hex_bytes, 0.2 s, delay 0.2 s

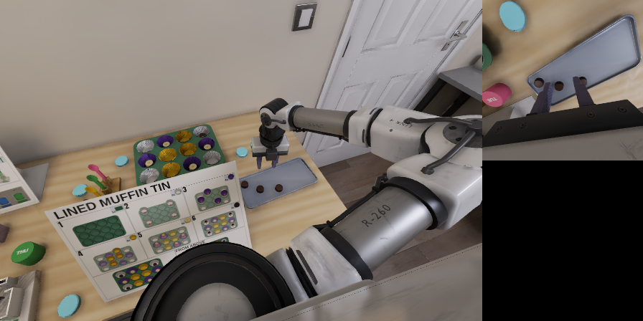R 88 572 429, 0 100 0, 100 0 8, 40. Base. Head -16 52. Camera 669, 0 79 62, 100 0 0

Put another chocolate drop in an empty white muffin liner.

76A89F909800800800A20800800800800800
